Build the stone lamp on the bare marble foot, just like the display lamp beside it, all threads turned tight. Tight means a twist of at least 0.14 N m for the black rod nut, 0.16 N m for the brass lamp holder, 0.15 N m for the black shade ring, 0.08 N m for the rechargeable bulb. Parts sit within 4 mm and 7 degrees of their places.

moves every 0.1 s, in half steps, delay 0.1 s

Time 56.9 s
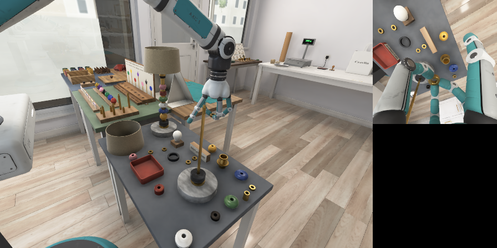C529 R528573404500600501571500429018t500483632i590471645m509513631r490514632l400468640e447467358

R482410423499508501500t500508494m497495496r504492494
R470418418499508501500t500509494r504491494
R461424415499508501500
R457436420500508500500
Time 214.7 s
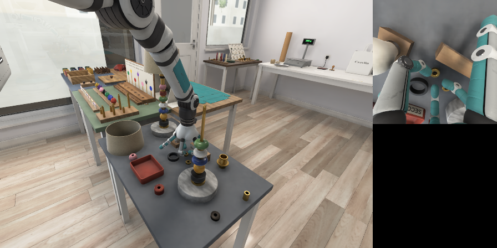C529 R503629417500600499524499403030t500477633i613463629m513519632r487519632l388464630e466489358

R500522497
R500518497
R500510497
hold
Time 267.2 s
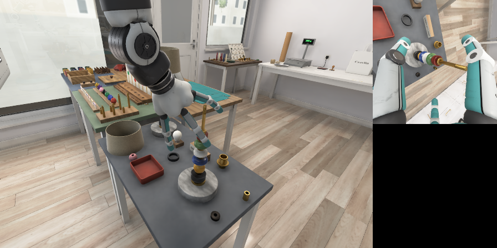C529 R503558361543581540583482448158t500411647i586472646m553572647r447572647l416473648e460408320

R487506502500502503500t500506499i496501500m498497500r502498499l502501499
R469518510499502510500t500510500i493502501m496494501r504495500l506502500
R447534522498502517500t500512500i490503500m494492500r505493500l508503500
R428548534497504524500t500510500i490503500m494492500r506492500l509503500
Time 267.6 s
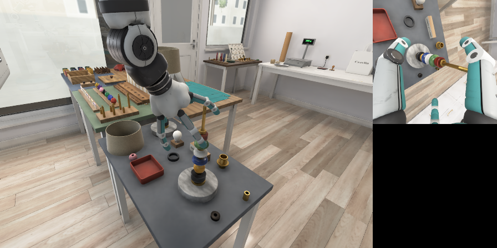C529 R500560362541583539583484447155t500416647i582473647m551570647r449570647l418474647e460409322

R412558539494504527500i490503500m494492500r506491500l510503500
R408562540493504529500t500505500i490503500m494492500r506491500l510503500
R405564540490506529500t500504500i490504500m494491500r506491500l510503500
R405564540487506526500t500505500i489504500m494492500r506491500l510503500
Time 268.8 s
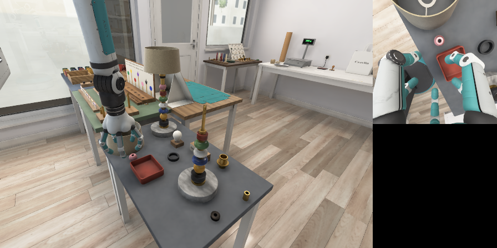C529 R441602389501600506576503436083t500445647i543486647m528538647r473538647l455486647e436440362

R469518512493504502500t500511500i489503500m493490500r507490500l511504500
R489506503t500511500i494502500m496495500r503495500l506502500
Rt500511499i496501499m496495499r503496499l506502499
Rt500511499
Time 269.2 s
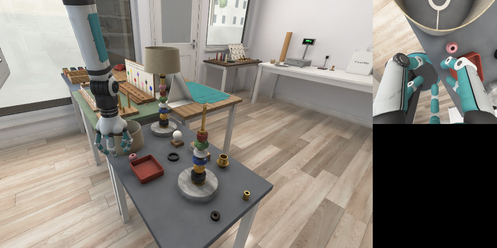C529 R433607392500600499575499434056t500459647i531490647m520528647r480527647l468490647e430446365

Rt500506500
Rt500505500i499500500r501499500
Rt500503499i495502498m497495498r503495498l505502498
Rt500501500i500500501m500499500r500499500l501500500
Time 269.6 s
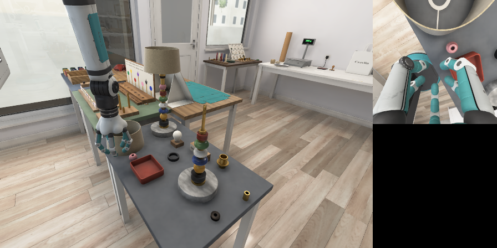C529 R433607392500600500575500434047t500467647i529490646m518525646r482525646l471491646e430446365

Rt500503499i496501499m498497499r502497499l504501499
Rt500508497i490503496m494491496r507491496l510503496
Rt500500501i501500501m501502501r499502501l498499501
hold
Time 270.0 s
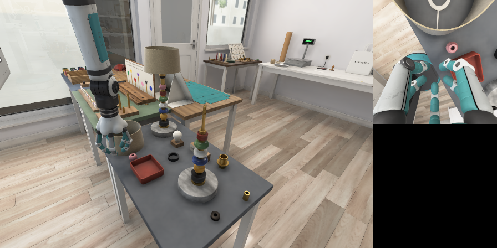C529 R433607392500600500575500434037t500472645i524492645m515521645r485521645l476492645e430446365

Rt500496502
Ri511496501l497499501
Ri513496501
Ri519494504
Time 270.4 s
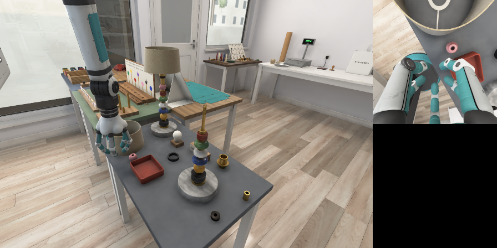C529 R433607392500600500575500434044t500470647i532490647m518524647r482524647l471491646e430446365

Ri519494503
Ri519494501
Ri520494500
Ri520494498
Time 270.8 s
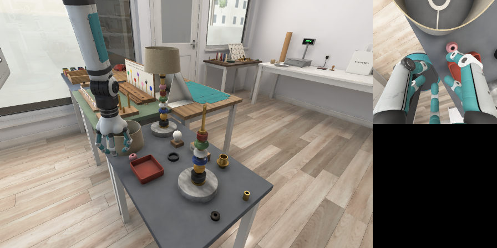C529 R433607392500600500575500434044t500470647i552483650m518524647r482525647l471491647e430446365

Ri517494498
Ri513495498
Ri509497499
Ri507498499
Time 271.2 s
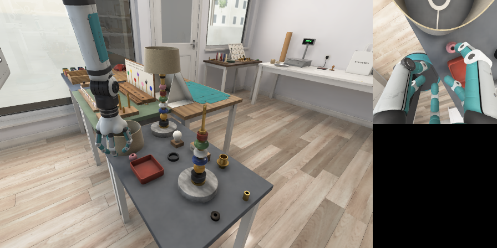C529 R433607392500600500575500434044t500470647i573476649m518524647r482525647l471491647e430446365

Ri507498499
Ri507498499
Ri506498499
hold
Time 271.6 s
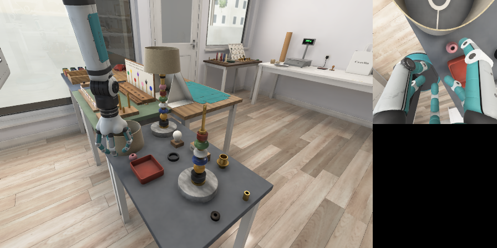C529 R433607392500600500575500434044t500470647i583473647m518524647r482525647l471491647e430446365

hold
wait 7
R500510497500518500500
R500526497500536500500
R500546500500540500500
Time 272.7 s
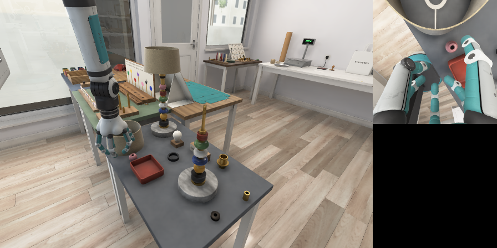C529 R433609392500600499568500427044t500470647i586472647m518525647r482525647l471491647e430447366

R500558500500536500500
R500552497501522501500
R498540496
R493524490501500499500
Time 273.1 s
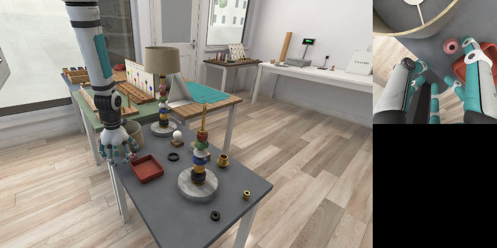C529 R433621392499600500551500414044t500470647i586472647m518525647r482525647l471491647e431458369

R484512485501496499500
R475504477500494500500
R472500471500494500500i499500500
R474498473500494500500i497501501
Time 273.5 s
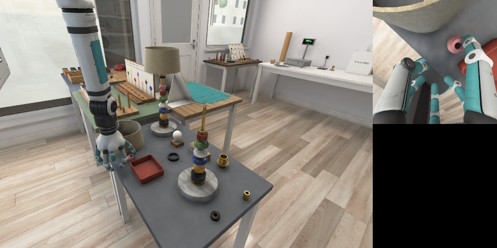C529 R429624389500600500554500416044t500470647i588472646m518525647r482525647l471491647e428461370

R478496477500494500500i495501501
R487478485i495501501
R496460493i495501501
R500454497i501500500
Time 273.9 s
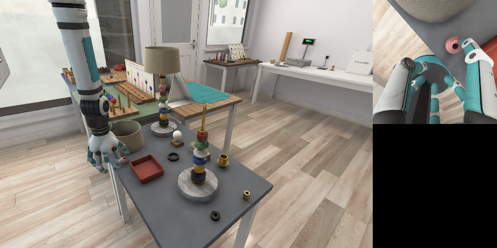C529 R425621385500600500556500417044t500470647i582473647m518525647r482525647l471491647e425458370

R500458497i503499499
R499474499
R499490499i502500500
hold
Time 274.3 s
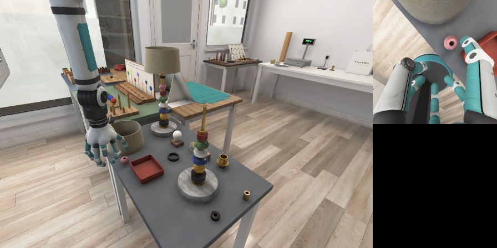C529 R425614385500600500556500417044t500470647i584472647m518525647r482525647l471491647e425451367

R501498499i501500500
R501498499500498500500i498500500
R503494500500484500500i495501500
R506490500500464500500i492502500
R510484501501444501500i491503500
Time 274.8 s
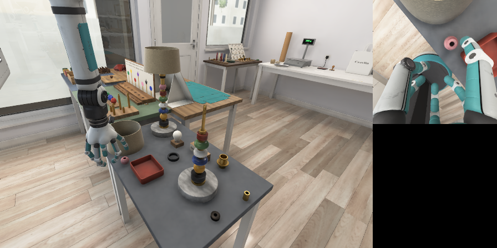C529 R426613385500600500563500423044t500470647i582473647m518525647r482525647l471491647e425450367

R514482502501430501500i490503500
R516480504500422500500i490504500
R516480501500418500500i490504499
R516478501500416500500i490503500
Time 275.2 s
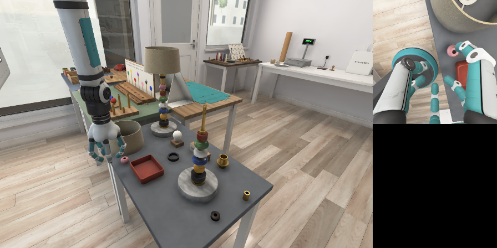C529 R428610386500600500591500459044t500470647i571477647m518525647r482525647l471491647e427447366

R516480504500416500500i490503500
R516482507500416500500i490503500
R516486515500420500500i489504500
R517504535500436500500i489504500
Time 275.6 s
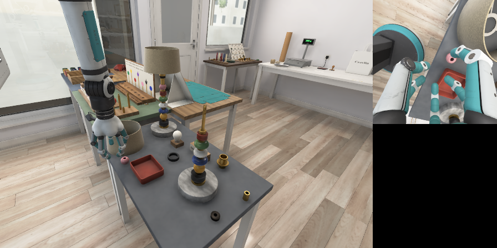C529 R432606388500600500596500528044t500470647i557481647m518525647r482525647l471491647e430444364

R515522555500454500500i489504500
R510526553500476500500i489504500
R506520538501492499500i489503500
R503510517i489503500
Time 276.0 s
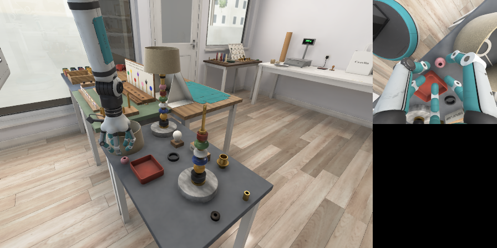C529 R435609398500600499584501554044t500470647i546485647m518525647r482525647l471491647e431450366

Ri489504500
Rt500501500i498501500m499499500r501499500l501501500
Rt500499500i493502500m501500500r500501500l499500500
R499502499m501500500r500501500
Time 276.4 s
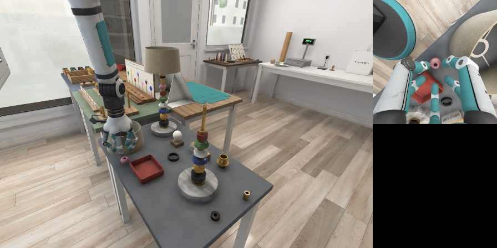C529 R436611400500600500584500554044t500470647i535489647m517524647r482524647l472491647e431452367

R501524499500496500500t500499500r499500500l499500500
R504548498500494500500
R503562500500496500500
R501562499
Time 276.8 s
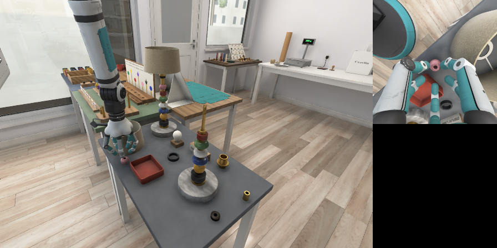C529 R436617400500600500583500556045t500469647i529490647m518524647r482525647l471491647e432457369

R501550499501498501500m499500500r501500500
R501532499
R500514497
hold
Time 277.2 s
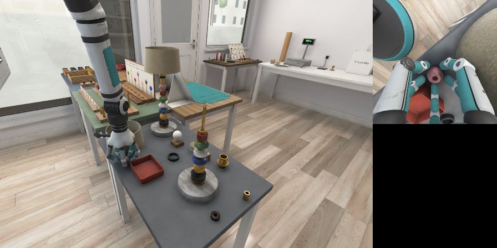C529 R436628400500600500582500557045t500469647i529490647m518525647r482525647l471491647e433468371

hold
Rt500502500i498501500m499498500r501498500l502500500
Rt500505500i495502500m497496500r503496500l505501500
Rt500505500i495502500m497496500r503496500
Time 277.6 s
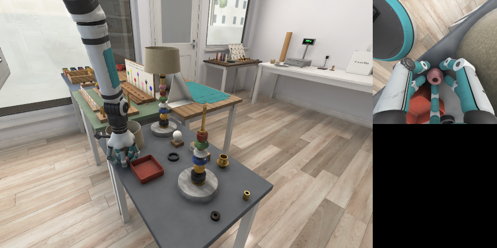C529 R436628400500600500582500557043t500470647i528491647m517524647r483524647l471491647e433468371

Rt500505500i494502500m497496500r503496500l505502500
Rt500505500i494502500m497496500r503496500l505502500
Rt500505500i494502500m497496500r503496500l505502500
Rt500501500i499500500m500499500r500499500l502501500
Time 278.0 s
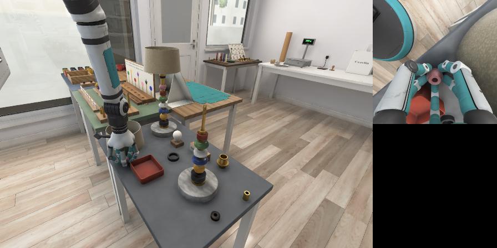C529 R436628400500600500582500557032t500476647i523493648m514520647r486520647l477493647e433468371

Rt500504498i494502496m497495497r503495497l505501497
Rt500507496i489504494m494491495r506491495l509503495
Rt500509495i486505492m492489493r508489493l512504493
Ri487504494l512504494
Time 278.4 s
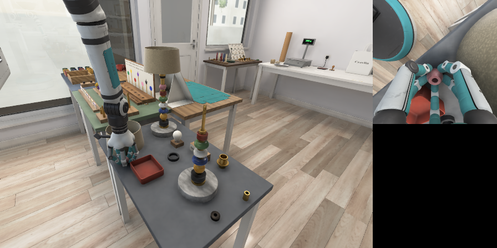C529 R436628400500600500582500557030t500477647i522493647m513519647r486519647l478493646e433468371

hold
hold
R499484499t500507497i489503495m494491496r507492496l509503496
R501468499t500506498i491502496m496493497r506494497l507503497
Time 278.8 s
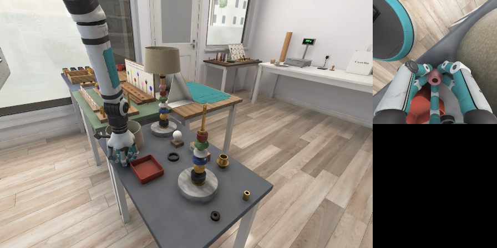C529 R436628400500600500582500557029t500477646i521493647m513518646r486518646l478493646e433468371

R508448494500504500500r506494496
R519430491500508500500m495493496r506493496
R543420483500518500500i491503496
R564418475500528500500t500507496i490503495m494492495r506492495l509503495
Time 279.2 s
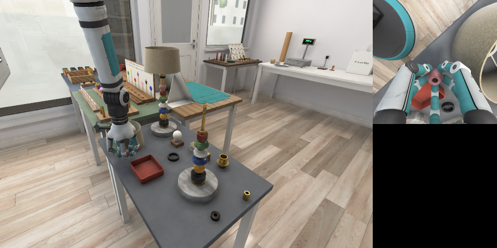C529 R439616399500600500584500554030t500477647i521493647m513518647r487519647l478493646e434458369

R575418469499532499500t500508496i488504494m494491494r507491494l510503495
R575418469499532499500i487504494m493490494r508490494l512504495
R574418468500532500500t500508496
R574418468500532500500
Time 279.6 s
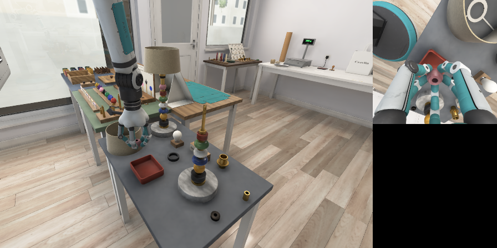C529 R458596392500600500596500529029t500477646i521493647m513518646r487518646l478493646e446438358

R575418469499532499500l511504494
R575416469499532499500
R575416469500532500500
R575418469500532500500
